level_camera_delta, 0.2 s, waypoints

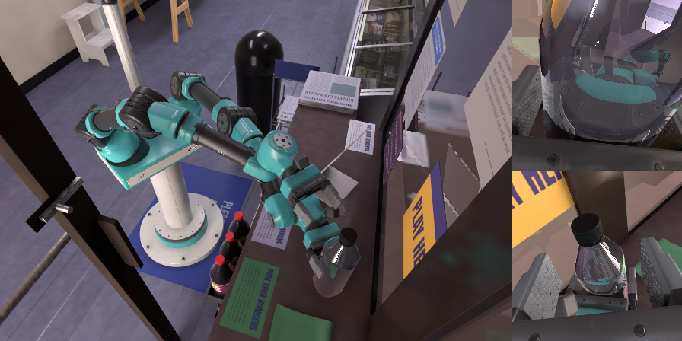R 158 593 415, 53 22 -82, -84 4 -54, 75. L 215 744 352, 35 0 -94, -94 0 -35, 93. Camera 1801, 1 74 67, 100 -1 0

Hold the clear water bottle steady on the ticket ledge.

R500499500500501500500 L500500500500500501477
